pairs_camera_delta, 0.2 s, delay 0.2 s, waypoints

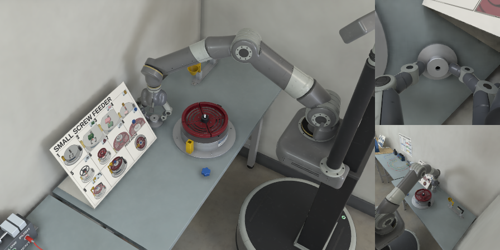R -149 -37 1908, -5 67 74, -99 -12 5, 42, tips 0 -35 176, 30 125 157, 0 31 178, -30 119 162. Base. Camera 1415, 0 -68 -74

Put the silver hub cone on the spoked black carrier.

position x=-1 y=+0 z=+1 rotation rx=-0.5 ry=+0.2 rz=-0.2 grip=-17 thumb thumb_x=+0 thumb_y=+10 thumb_z=+1 index index_x=+0 index_y=+0 index_z=+0 middle middle_x=+0 middle_y=+1 middle_z=+0 ring ring_x=+0 ring_y=+5 ring_z=-5 | base forward=+0 left=+0 turn_left=+0.0
